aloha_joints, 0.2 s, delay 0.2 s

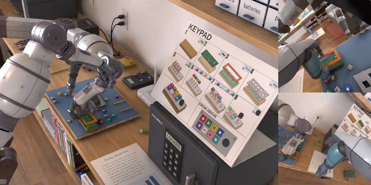R joints 12 78 68 122 88 -98 20, 498 -546 340, 0 0 -100, 100 0 0, 119, tips 21 -14 152, 30 130 154, 6 130 155. L joints 120 -14 -87 71 120 -90 -87, 516 -368 66, -1 -1 -100, 99 14 -1, 32, tips 24 -23 138, 24 -94 138, 8 -56 78. Torso joints 278. Camera 243 -1536 1018, 34 75 -57, 92 -40 1
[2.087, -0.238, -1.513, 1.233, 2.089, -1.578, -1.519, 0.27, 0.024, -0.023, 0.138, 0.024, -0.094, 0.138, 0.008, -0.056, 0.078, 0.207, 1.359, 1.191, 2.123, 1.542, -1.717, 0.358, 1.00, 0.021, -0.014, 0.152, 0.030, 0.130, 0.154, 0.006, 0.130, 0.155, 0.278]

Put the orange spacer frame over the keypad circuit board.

[2.086, -0.234, -1.521, 1.238, 2.076, -1.573, -1.514, 0.14, 0.024, -0.030, 0.136, 0.025, -0.087, 0.137, 0.009, -0.056, 0.078, 0.207, 1.359, 1.191, 2.123, 1.542, -1.717, 0.358, 1.00, 0.021, -0.014, 0.152, 0.030, 0.130, 0.154, 0.006, 0.130, 0.155, 0.278]
